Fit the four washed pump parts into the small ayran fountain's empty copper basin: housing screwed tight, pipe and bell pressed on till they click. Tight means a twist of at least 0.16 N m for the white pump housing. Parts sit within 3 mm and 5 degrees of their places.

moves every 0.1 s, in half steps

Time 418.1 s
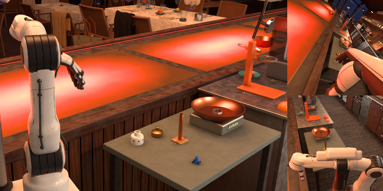C522 R414648641500600500586500551136t521485675i530648677m506649678r482650673l460647646e426580524

R501498497
B500499501
B501496503
B502493506
B503489510
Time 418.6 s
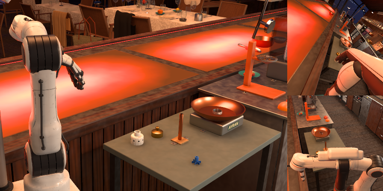C522 R414648639501600499585500552136t521485675i530648677m506649678r482650673l460647646e427580523

B504485513
B505481516
B506477519
B508474522
B509471526
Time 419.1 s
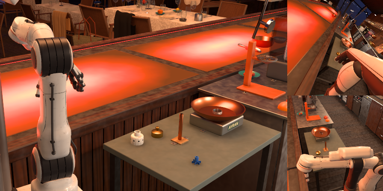C522 R415648631501600500581500558136t521485675i530648677m506649678r482650673l460647646e436580516

R503500501 B510467529
B510464532
B511461534
B513458537
B514455539
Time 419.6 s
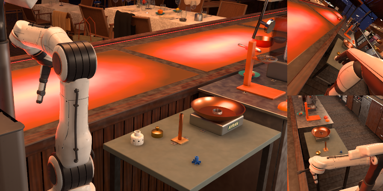C522 R418648617501600500573500568136t521485675i530648677m506649678r482650673l460647646e453580506

B514452541
B515449544
B517446548
B518444550
B518442550
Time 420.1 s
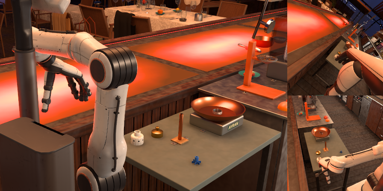C522 R425648598501600500560500580136t521485675i530648677m506649678r482650673l460647646e478580495

R502500499 B518440552
B519438554
B520436557
B521434558
B522433559
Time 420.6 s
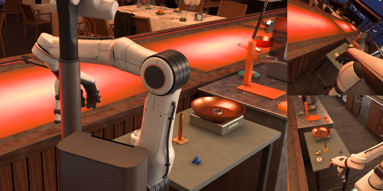C522 R438648577501600500542500591136t521484675i530648677m506649678r482650673l460647646e511580488

B523431561
B522431561
B523429562
B523429562
B523428564
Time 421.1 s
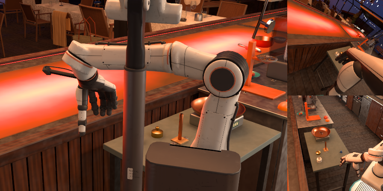C522 R458648558501600500520500598136t521484675i530648677m506649678r482650673l460647646e549580488

B523427565
B524426564
B524427563
B524427564
B523429563
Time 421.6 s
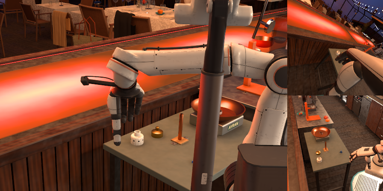C522 R482648544501600500496500600136t521484675i530648677m506649678r482650673l460647646e587580498

B523429563
B523429563
B523429562
B522431560
B522432560
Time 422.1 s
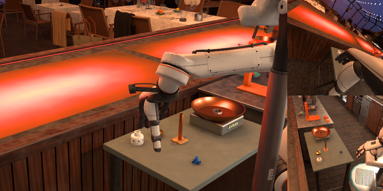C522 R508648536501600501473500596136t521484675i530648677m506649678r482650673l460647646e621580516

B521435558
B520436557
B520437555
B519438554
B518442551
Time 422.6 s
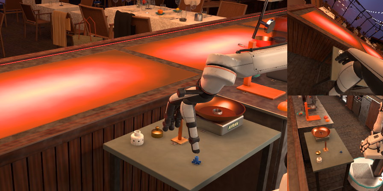C522 R532648534500600501453500588136t521484675i530648677m506649678r482650673l460647646e647580538

B517444549
B517445548
B516449544
B515452542
B514454541
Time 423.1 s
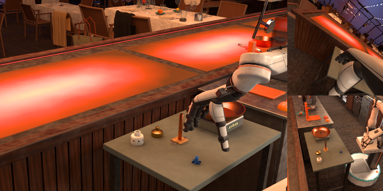C522 R552648536500600501439500579136t521484675i530648677m506649678r482650673l460647646e665580561

B513457538
B512460534
B511463532
B510466530
B508470526
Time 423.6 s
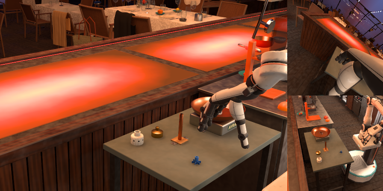C522 R565648540500600501429500571136t521484675i530648677m506649678r482650673l460647646e675580579

B507474523
B506477520
B506480517
B505484514
B503488511
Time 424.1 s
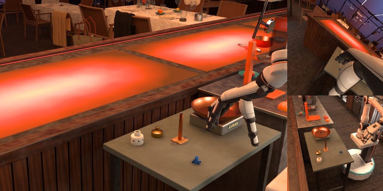C522 R572648543500600501425500566136t521484675i530648677m506649678r482650673l460647646e680580590

B502492507
B501496504
hold
hold
hold
hold
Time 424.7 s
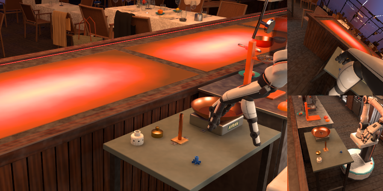C522 R573648543500600501424500565136t521484675i530648677m506649678r482650673l460647646e681580592

hold
Ri501500500r500491501l500499501
Ri502500500m502500500r500454496l502475509
Ri503500500m503500500r502415462l507431500
Rr503427433l510414462
Rr503465432l506445435
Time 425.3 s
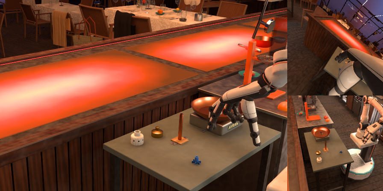C522 R573648543500600501424500565136t521484675i533648677m508649678r485559617l469559625e681580592

Rr501494464l502484446
Rr501499489l501500479
Rr500500497l501500497
R497504513500502500500t500505501i501492501m500495500r500500498l501500496
R489512535500508500500t500510501i501487501m500489500r500500498
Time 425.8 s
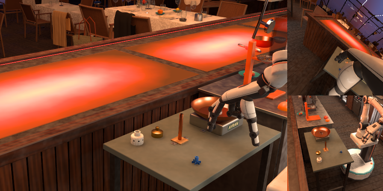C522 R573649544500600501425500566135t522488676i534642678m509646678r486557595l470555587e681580591

R478524558500514500500t500512501i500487500m500488500
R473532579498518501500t500513500i500489500m500488500l500500499
R474536590499520503500t500512500i500488500m500488500
R478538594501520502500t500512500i500488500m500488500
R482540592503520501500t500513500i500488500m500488500
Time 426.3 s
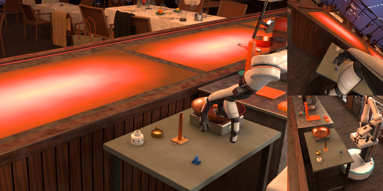C522 R566658566501600499437501578093t522508677i534621678m508625678r486557594l470555585e683580589

R485542593503520501500t500512500i500488500m500488500
R492544594504522503500t500511500i500488500m500488500
R496544594504522503500t500510500i500488500m501488500
R499546590502520504500t500510500i500488500m501488500
R503550590503522501500t500509500i500488500m500488500
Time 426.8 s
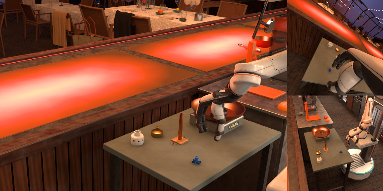C522 R564671591501600499453501588056t522526677i534601678m509605678r486557594l470555585e682580586

R508554590503522501500t500509500i500489500m500488500
R510558585504520503500t500510500i500494500m500489500
R513564583504522503500t500510500i500497500m500495500
R516568575503522501500t500501499i500497499m500498499
R514572567503520501500t500509498i499493499m500494498r500501497l501501497
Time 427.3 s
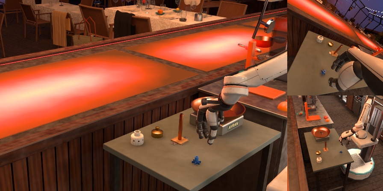C522 R567688612501600498471502596034t522537676i534591678m509593677r486557594l470555585e676579583

R511580557504520500500t500503500i500500501m500499500r500501500l501500500
R506578542503518501500t500508499i500498499m500497499r500500499l500500499
R504566525503512501500t500497501i500503500m500502501r500500502l500500501
R501542511t500498501l500500501
R501518502
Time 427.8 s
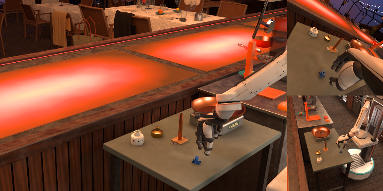C522 R568704620500600499482501598030t522541677i533591678m509591678r486557594l470556585e663579584

hold
hold
R503500501
R500500500t500503500i500499500m500498500
R483500493t500505499r500500499l500500499
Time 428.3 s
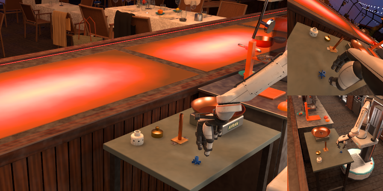C522 R567704620500600500482500598027t522542677i533591678m509591678r486557594l470555585e662579584

R465502484t500502500r499500500l501500500
R461512481t500504499i500498500m500498499r500500499l501500499
R469522487t501510498i500495499m500495499r500500496l501501497
R483530493t500499500i500499500m500500501r500500501l500500501
R495532498m500502501r500500502l500500501
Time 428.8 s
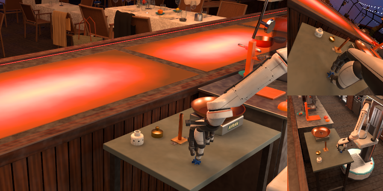C522 R559710616501600500482500598019t522547676i533588677m509588678r486557593l470556584e652581584

R502522499r500500502
hold
hold
hold
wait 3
R504498503
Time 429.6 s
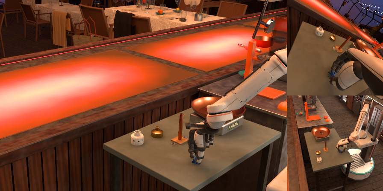C522 R559712616500600500482500598024t522544676i533589678m509590678r486557594l470556584e650582584

hold
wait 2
Rt500504500i500496500m500495500
hold
Rt500504500i500496500m500495500
Rt500504500i500496500m500495500
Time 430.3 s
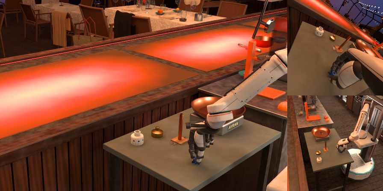C522 R560712616500600500482500598016t522547676i533585678m509585678r486557594l470556584e650582584

Ri500496500m500495500
Rt499503500i500496500m500494500
Rt499503500i500495500m500494500
Rt500499500i500495500m500498500
Rt500501500i500499500m500498499
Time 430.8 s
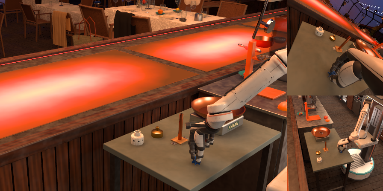C522 R560712616500600500482500598008t521550677i534579678m509578679r486557594l470556584e650582584

Rt501506498i500500499m500497498r500500498l500500499
Rt501507498r500500496l501500496
Rt501507498i500498499r500500496
R502484504501502502500t500505499m499497499r500500496l501501496
R503456505r500500496l500501497
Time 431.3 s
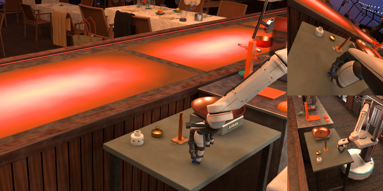C522 R560711617500600500482500598006t522551676i534579678m509577678r486557589l470556580e651581584

R504430521r500501496l500501497
R508420547
R513422570499502498500t501506498i499497499m500497498r500501497l500501497
R520432584t501505499m500497499r499501497
R524442591500504500500t500506498r499502498
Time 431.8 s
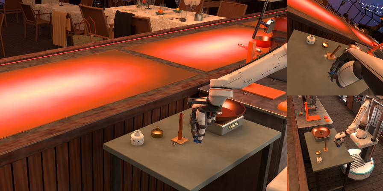C522 R562692630500600499483501599005t522552676i534579678m509577678r486558584l469558575e663579585

R529450597r499502498l500501499
R535454599t500507498i499496499m500496498r500502498l500501498
R541462598503504501500r500501497
R544464596r500501498l501500498
R553470592504504498500t501507498
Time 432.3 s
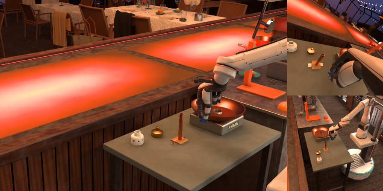C522 R571680656499600499486501599005t521552676i534579678m509577678r486560580l469559573e669579584

R563472589
R571476583
R576478583503504501500
R574482584
R566486590
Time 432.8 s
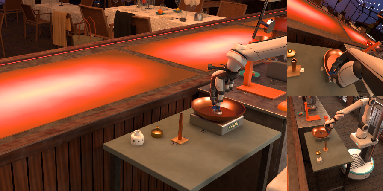C522 R590674679499600498488501599005t521552676i534579678m509577678r486561580l469559572e673579582

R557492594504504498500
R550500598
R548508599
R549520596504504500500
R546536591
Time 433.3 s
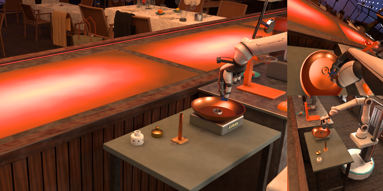C522 R603675706500600499490501599005t521552676i534579678m509577678r486561580l469559572e666580591

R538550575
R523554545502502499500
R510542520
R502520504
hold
